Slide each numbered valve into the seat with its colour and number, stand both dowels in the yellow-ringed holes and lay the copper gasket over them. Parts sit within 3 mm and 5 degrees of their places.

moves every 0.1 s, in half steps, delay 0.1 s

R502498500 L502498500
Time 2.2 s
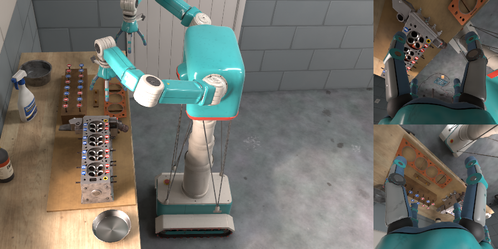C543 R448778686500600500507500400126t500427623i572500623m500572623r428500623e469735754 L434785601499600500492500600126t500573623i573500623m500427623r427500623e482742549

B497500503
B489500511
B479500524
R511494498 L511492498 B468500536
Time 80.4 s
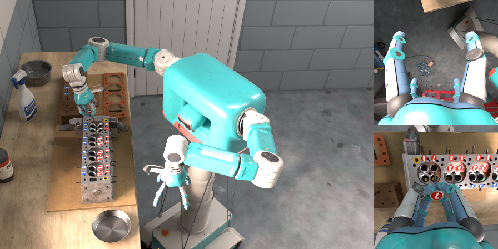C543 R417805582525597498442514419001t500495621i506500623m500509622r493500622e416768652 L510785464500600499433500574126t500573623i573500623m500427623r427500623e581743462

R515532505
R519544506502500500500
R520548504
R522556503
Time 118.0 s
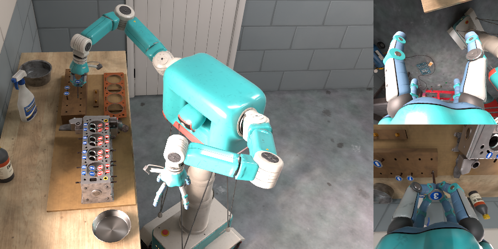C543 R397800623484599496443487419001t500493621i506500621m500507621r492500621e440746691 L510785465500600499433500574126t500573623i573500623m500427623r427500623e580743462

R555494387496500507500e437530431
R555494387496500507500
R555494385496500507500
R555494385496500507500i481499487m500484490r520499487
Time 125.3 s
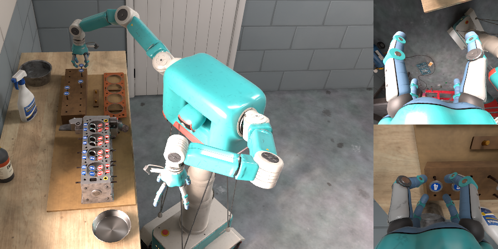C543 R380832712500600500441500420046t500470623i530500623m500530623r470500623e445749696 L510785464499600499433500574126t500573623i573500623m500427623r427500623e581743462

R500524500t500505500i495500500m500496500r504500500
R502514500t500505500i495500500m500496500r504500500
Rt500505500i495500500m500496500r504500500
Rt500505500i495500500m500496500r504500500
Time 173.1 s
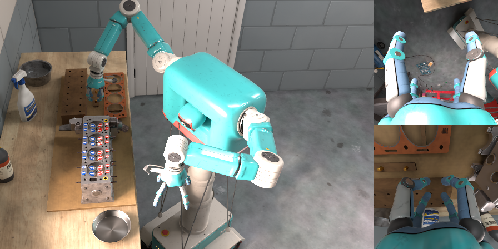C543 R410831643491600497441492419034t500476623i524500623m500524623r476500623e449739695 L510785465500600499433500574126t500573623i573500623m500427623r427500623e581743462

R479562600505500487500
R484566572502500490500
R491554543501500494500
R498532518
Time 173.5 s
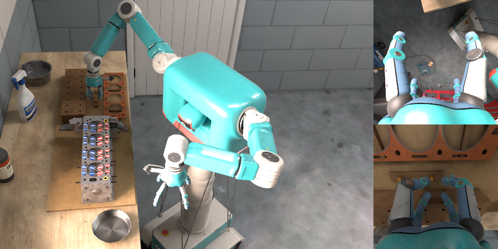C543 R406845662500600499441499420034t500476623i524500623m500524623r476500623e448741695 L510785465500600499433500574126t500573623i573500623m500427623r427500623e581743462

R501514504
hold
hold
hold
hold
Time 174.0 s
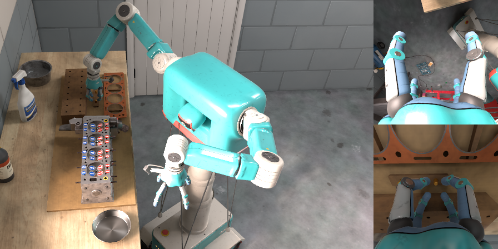C543 R406848663500600500441500419034t500476623i524500623m500524623r476500623e446744695 L510785464500600499433500574126t500573623i573500623m500427623r427500623e581743462

hold
R500498498
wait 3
R504506501t500504500i495500500m500495500r505500500
R506514501
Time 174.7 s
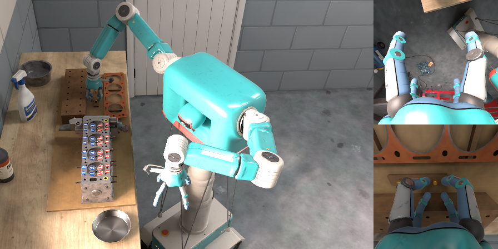C543 R406848663500600500441500419034t500476623i524500623m500524623r476500623e446744695 L510785464500600499433500574126t500573623i573500623m500427623r427500623e581743462

R506520501t500504500i494500500m500495500
R502520500t500504500i494500500m500495500r505500500
R500512500t500504500i494500500m500495500r505500500
R500504500t500504500i494500500m500495500r505500500
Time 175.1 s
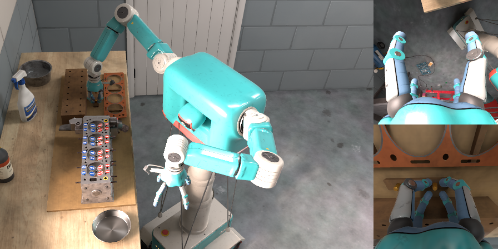C543 R406852663500600500441500419024t500481623i518500624m500519623r481500623e444746695 L510785464500600499433500574126t500573623i573500623m500427623r427500623e581743462

Rt500504500i494500499m500495500r505500500
Rt500504500i494500499m500495500r505500500
R502498502t500504500i494500500m500494500r505500500
Rt500504500i495500500m500494500r505500500
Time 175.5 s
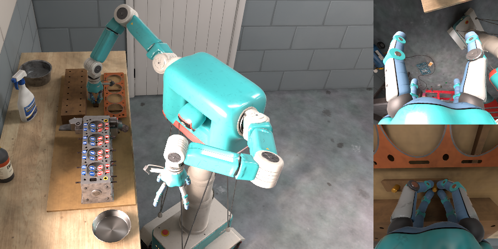C543 R406853663500600500441500419014t500486623i511500623m500514623r487500623e444747695 L510785464500600499433500574126t500573623i573500623m500427623r427500623e581743462

Rt500505500i497500500m500494500
Rt500505500i500500499m500494499r500500499
Rt500503498i493500496m500494496r507500496
R500496500t500508494i485500491m500486491r515500491
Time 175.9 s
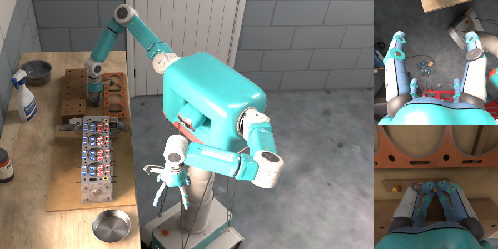C543 R406853663500600500441500419007t500489624i509500624m500510625r489500624e444747695 L510785464500600499433500574126t500573623i573500623m500427623r427500623e581743462

R500486500t500512491i479500487m500480486r521500487
R500468500t500513492i479500487
R502438500t500512493
R500412498i480500488
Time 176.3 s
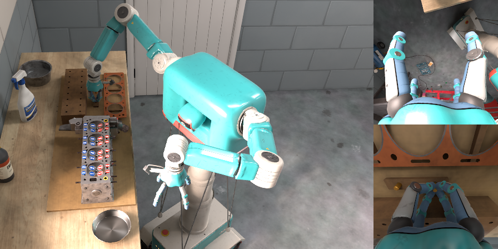C543 R406850663500600500441500419004t500490622i508500623m500508623r490500623e445745695 L510785464500600499433500574126t500573623i573500623m500427623r427500623e581743462

R489396485e535462508
R479390467
R479394444
R490408424
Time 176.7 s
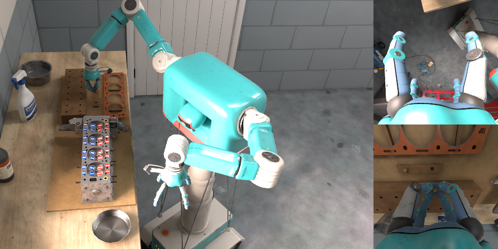C543 R404829659500600500441500420004t500490622i508500623m500508623r490500623e452736696 L510785465499600499433500574126t500573623i573500623m500427623r427500623e581743462

R506432403
R520456390
R527476385
R533490382
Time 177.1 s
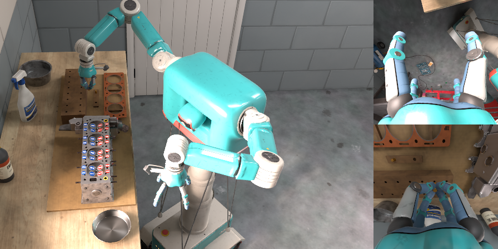C543 R404814639500600500441500420004t500490622i508500623m500508623r490500623e446741694 L510785464499600499433500574126t500573623i573500623m500427623r427500623e581743462

R536496381
R536498381
R538498381
R538498381e434560398
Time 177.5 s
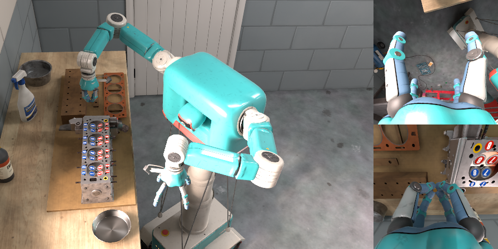C543 R411813613500600500441500419004t500490622i508500623m500508623r490500623e430757683 L510785465499600499433500574126t500573623i573500623m500427623r427500623e581743462

R538498381500500498500e444548388
R538498381e454536380
R538498381
R538496381
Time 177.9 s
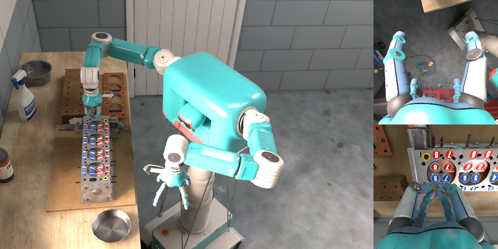C543 R419813587500600501441501420004t500490622i508500623m500508623r490500623e417768658 L510785464500600499433500574126t500573623i573500623m500427623r427500623e581743462

R537496383
R537498383
R538498381
R538498381
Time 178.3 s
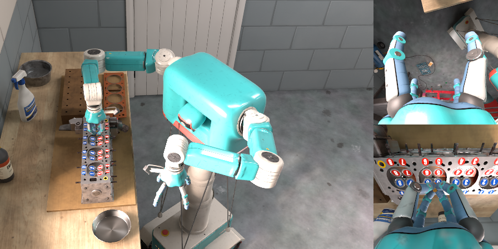C543 R427813560500600501441501420004t500490622i508500623m500508623r490500623e415772630 L510785464500600499433500574126t500573623i573500623m500427623r427500623e581743462

R537498383
R537496383
R537496383
R537498387
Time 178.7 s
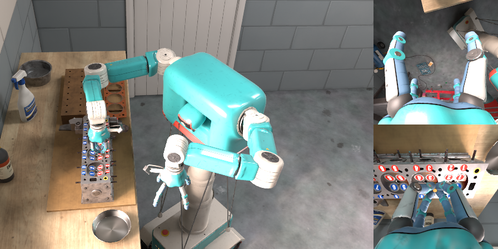C543 R435814534500600501441501420004t500490622i508500623m500508623r490500623e423772604 L510785464500600499433500574126t500573623i573500623m500427623r427500623e581743462

R530510406
R523518433
R511518466
R504512491
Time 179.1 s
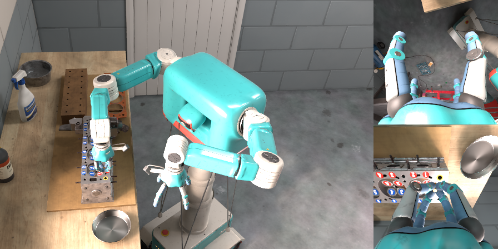C543 R441816513500600501441500420004t500490622i508500623m500508623r490500623e436771585 L510785464500600499433500574126t500573623i573500623m500427623r427500623e581743462

R500506500
hold
R502498502
hold
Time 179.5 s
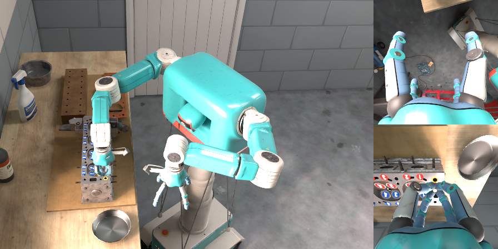C543 R442818512500600500441500419004t500490622i508500623m500508623r490500623e438772583 L510785464500600499433500574126t500573623i573500623m500427623r427500623e581743462

hold
R502504502496500499500
R502512502
R502514502498500500500
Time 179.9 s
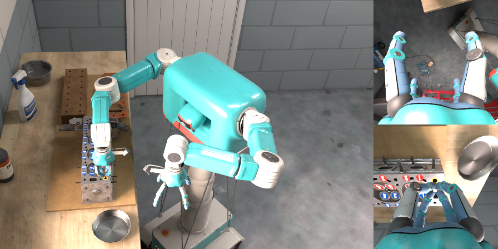C543 R442819512500600499441499420004t500490622i508500623m500508623r490500623e437772584 L510785464500600499433500574126t500573623i573500623m500427623r427500623e581743462

R502512500
R502510500
R502510502
R502510502
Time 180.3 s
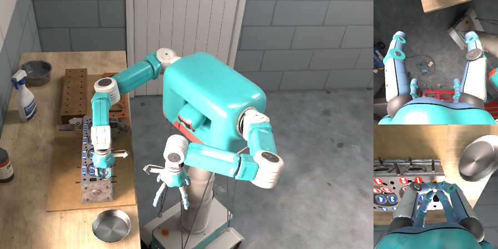C543 R442822512500600498441499419004t500490622i508500623m500508623r490500623e436775585 L510785464500600499433500574126t500573623i573500623m500427623r427500623e581743462

R502508502i480499487r519499489
hold
hold
R500504500
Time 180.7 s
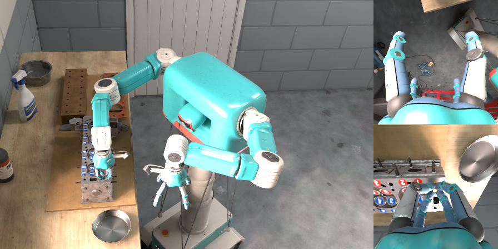C543 R442823512500600498441498419004t500490622i508500623m500508623r490500623e436775585 L510785464500600499433500574126t500573623i573500623m500427623r427500623e581743462

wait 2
R502502500t500509495i485499491m500486491r515499492
R502498500t500503498i494500497m500495497r505500497
Rt500499500i501500500m500501500r499500500
R502496500t500498500i502500500m500502500r498500500
R502490500t500497500i503500500m500503500r497500500
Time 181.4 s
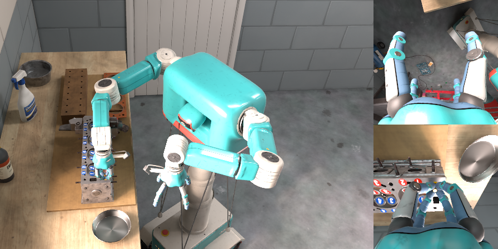C543 R442823512500600498441499419006t500489622i508500623m500509623r489500623e437775585 L510785464500600499433500574126t500573623i573500623m500427623r427500623e581743462

R502484500502500500500t500496500i503500500m500503500r497500500
R502482502t500497500i503500500
R502484502502500500500t500499500i505500500m500504500r498500500e500482500
R499488504e501488496
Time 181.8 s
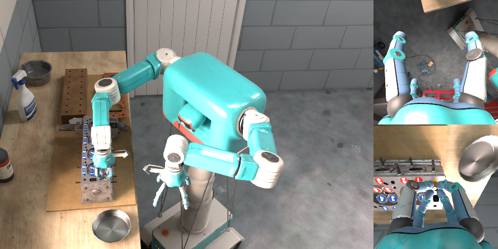C543 R442821512500600499441499419013t500485623i512500623m500512623r486500623e437774584 L510785464500600499433500574126t500573623i573500623m500427623r427500623e581743462

Rt500500501e500498498
hold
R502498500m500501500
Rt500504500i495500500m500496500r504500500
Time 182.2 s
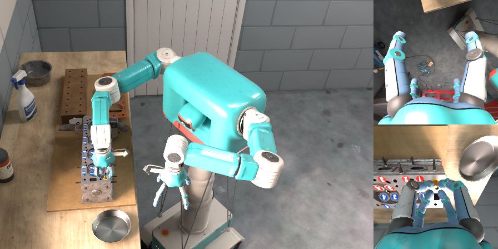C543 R442820512500600500441500419016t500485623i515500623m500515623r485500623e437773584 L510785464500600499433500574126t500573623i573500623m500427623r427500623e581743462

Rt500506500m500495500r505500500
R502498502i494500500r505500500
Rt500506500i494500500m500495500r506500500
R502498502t500506500i494500500m500495500r506500500
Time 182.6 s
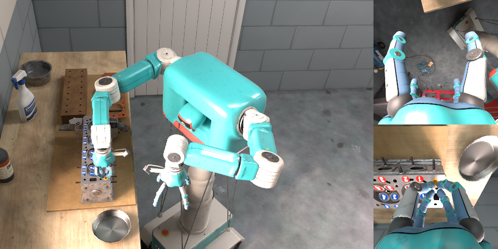C543 R442820512500600500441500419008t500490624i511500624m500511623r488500623e437773584 L510785464500600499433500574126t500573623i573500623m500427623r427500623e581743462

R502498502t500506500i494500500m500495500r506500500
R502504502t500505499i494500499m500494500r506500499
R500508502t500504498i495500497m500496498r505500498
R500512502t500509495i488500493m500489494r512500493
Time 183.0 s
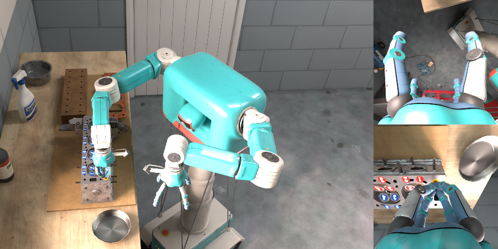C543 R442821512500600500441500419001t500493625i508500625m500508624r492500625e437773584 L510785464500600499433500574126t500573623i573500623m500427623r427500623e581743462

R500518502i488500493
R500520502m500491495
R500522502
R500524502
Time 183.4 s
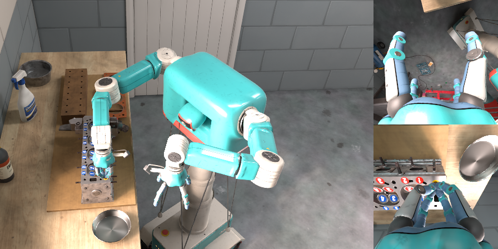C543 R442822512500600499441499419000t500494624i507500624m500507624r493500624e437774584 L510785465499600499433500574126t500573623i573500623m500427623r427500623e581743462

R500526502
R500526502
R500528502
R498530502
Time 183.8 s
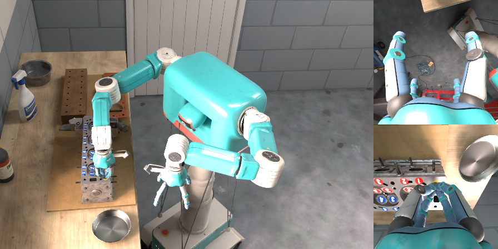C543 R442822512500600499441499419000t500494624i506500624m500507623r492500624e437774584 L510785465499600499433500574126t500573623i573500623m500427623r427500623e581743462

R497528503
R497528503
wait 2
R499528504
R499530506
R500532508
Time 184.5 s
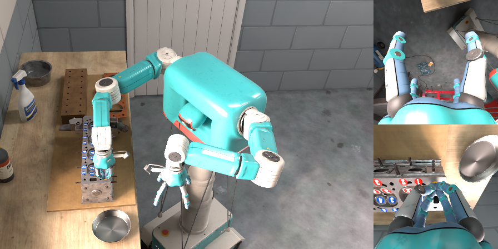C543 R442823512500600498441499419000t500494624i507500624m500507623r493500623e437775584 L510784465499600499433500574126t500573623i573500623m500427623r427500623e581743462

R500532510
hold
R500532508
hold
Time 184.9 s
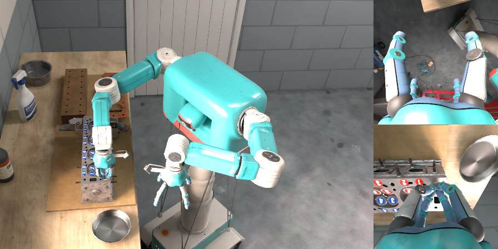C543 R442823513499600498441498419000t500495624i507500624m500508623r493500623e436775585 L510785465499600499433500574126t500573623i573500623m500427623r427500623e581743462

hold
R501520504
R502508502
R502498502
R502486502
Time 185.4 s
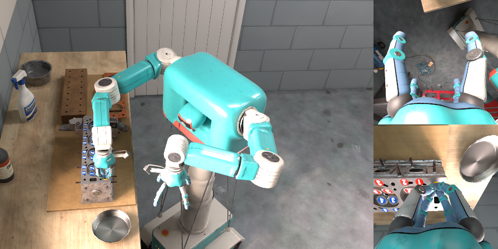C543 R442823513500600499441499420000t500494624i506500624m500507623r493500624e436775585 L510785464500600499433500574126t500573623i573500623m500427623r427500623e581743462

R502470502m500490495
R502456500i489500494
R502462500t500509495i487500493m500489494r512500494
R502476500t500510494i486500492m500487493r514500493
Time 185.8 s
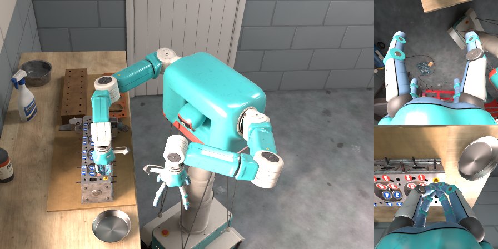C543 R442817512500600500441500419000t500494624i506500624m500507623r493500624e437772584 L510785464500600499433500574126t500573623i573500623m500427623r427500623e581743462

R502488502t500511494i485500491m500486492r515500492
Rt500512493i483500490m500485491r516500490
Rt500513492i482500489m500484490r517500489
Rt500511493i485500491m500487492r514500491
Rt500505497i494500497m500495497r506500497
hold
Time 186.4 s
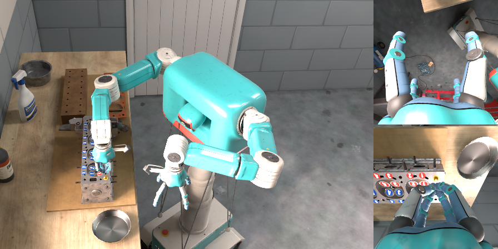C543 R442815513500600500441500420000t500494624i507500624m500507623r493500624e437770584 L510785464500600499433500574126t500573623i573500623m500427623r427500623e581743462

Rt500505497r506500497
R502500502
Rt500505497i494500496
R502498502r506500496
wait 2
R496498526t500502498i496500498m500497498r503500498
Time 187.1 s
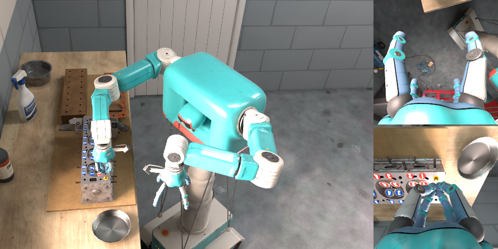C543 R442815513500600500441500419000t500494624i507500624m500507623r493500623e437770584 L510785464500600499433500574126t500573623i573500623m500427623r427500623e581743462

R488498555t500494499i505500499m500505499r495500499
R479500588t500484499i515500500m500514500r485500500
R476502610t500482499i518500500m500516500r483500500
R474502621t500487500e442510610
